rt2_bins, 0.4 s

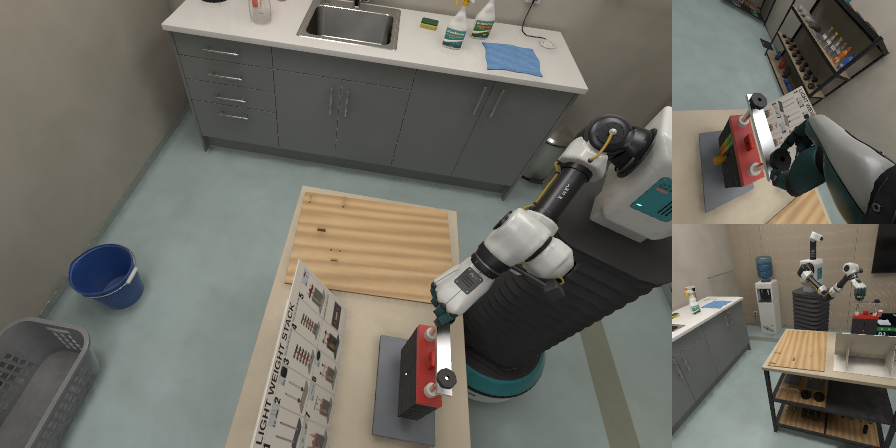R 588 -305 378, 0 -1 -100, 94 -35 0, 19, tips 15 23 124, 15 67 125, 7 45 63, -10 43 56, -22 42 51. Base. Camera 971 -377 1048, -53 -29 -80, -56 83 7

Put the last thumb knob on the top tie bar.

0 128 128 126 128 128 128 245 128 128 128 128 128 128 128 128 128 128 128 128 128 128 128 128 128 128
